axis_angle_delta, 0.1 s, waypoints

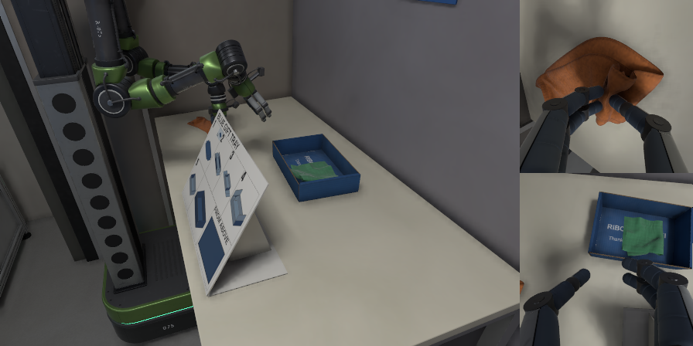R 463 -224 201, 50 0 -87, 16 -98 9, 42, tips 0 -30 145, 12 29 147, -12 29 146. L 363 77 38, -4 46 -89, 8 -88 -46, 7, tips 0 12 146, 12 -12 147, -12 -12 147. Base. Camera 156 -1223 625, 24 81 -53, 95 -30 -4

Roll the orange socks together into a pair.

right position: -0.1 0.0 0.0; rotation: 0.16 0.86 0.48 0.6; gripper: 4.3; thumb: 0.0 0.0 0.0; index: 0.0 0.0 0.0; middle: 0.0 0.1 0.0
left position: 0.1 -0.2 -0.1; rotation: 0.44 0.02 0.90 2.3; gripper: 0.0; thumb: 0.0 -0.7 -0.3; index: 0.0 0.5 -0.2; middle: 0.0 0.6 -0.2
base: 0.1 -0.1 0.0
